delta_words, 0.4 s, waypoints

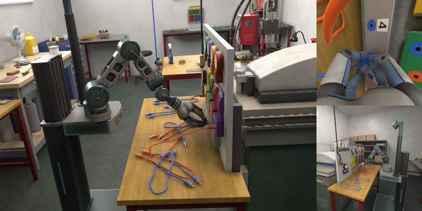R 190 645 1396, 79 62 -3, 41 -56 -73, 12, tips 0 -21 156, 8 0 158, 0 10 158, -21 0 156. Base. Camera 1522, -3 36 93, 100 7 0

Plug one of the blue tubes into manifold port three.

R right 15 down 1 near 1 tipaway 0 close 12t500513494i474500483m500476484r520500490 B500500500
